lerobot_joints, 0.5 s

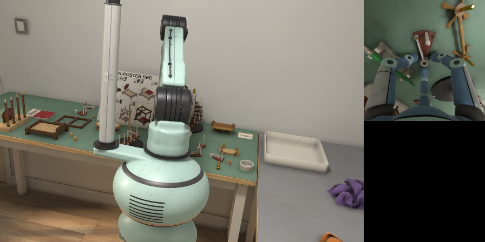R joints -20 45 116 -8 14 -100, 387 149 19, -1 0 -100, -61 79 0, 31, tips 0 -24 146, 20 12 147, -20 11 147. Torso joints 302. Base. Camera -1071 -282 795, 90 21 -39, 26 -96 8
{"j1.pos": -19.9, "j2.pos": 45.2, "j3.pos": 115.6, "j4.pos": -8.5, "j5.pos": 14.4, "j6.pos": -99.8, "grip.pos": 22, "thumb_x.pos": 0.0, "thumb_y.pos": -23.5, "thumb_z.pos": 146.4, "index_x.pos": 20.1, "index_y.pos": 12.1, "index_z.pos": 146.8, "middle_x.pos": -20.0, "middle_y.pos": 11.5, "middle_z.pos": 146.7, "t1.pos": 301.8, "forward.pos": 0.0, "left.pos": 0.0, "turn_left.pos": 0.0}

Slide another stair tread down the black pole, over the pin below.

{"j1.pos": -19.9, "j2.pos": 45.1, "j3.pos": 115.7, "j4.pos": -8.5, "j5.pos": 14.3, "j6.pos": -99.7, "grip.pos": 9, "thumb_x.pos": 0.0, "thumb_y.pos": -14.8, "thumb_z.pos": 146.4, "index_x.pos": 12.1, "index_y.pos": 6.9, "index_z.pos": 146.9, "middle_x.pos": -11.3, "middle_y.pos": 6.3, "middle_z.pos": 146.9, "t1.pos": 301.8, "forward.pos": 0.0, "left.pos": 0.0, "turn_left.pos": 0.0}
